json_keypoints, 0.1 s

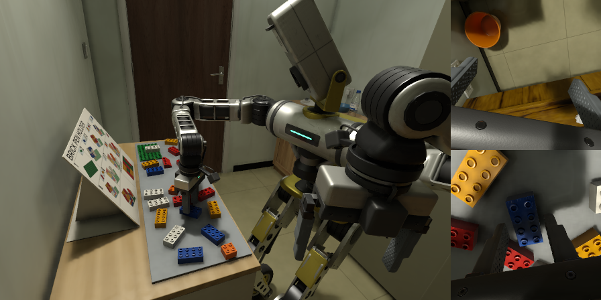R 387 -154 843, 0 0 -100, 83 56 0, 43. L 399 300 1075, 0 0 -100, -75 66 0, 110. Base. Camera 677 380 1331, -55 -71 -43, -81 59 6
{"right": {"points": [386.7, -153.5, 963.2, 360.6, -171.2, 843.2, 413.3, -136.0, 843.3]}, "left": {"points": [400.0, 299.7, 1195.4, 350.9, 342.9, 1075.6, 448.0, 256.4, 1075.2]}, "base": [0.0, 0.0, 0.000]}

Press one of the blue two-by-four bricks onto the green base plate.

{"right": {"points": [386.7, -153.5, 950.1, 360.5, -171.3, 830.1, 413.1, -136.1, 830.1]}, "left": {"points": [400.0, 299.6, 1195.3, 350.9, 342.7, 1075.5, 448.0, 256.3, 1075.1]}}
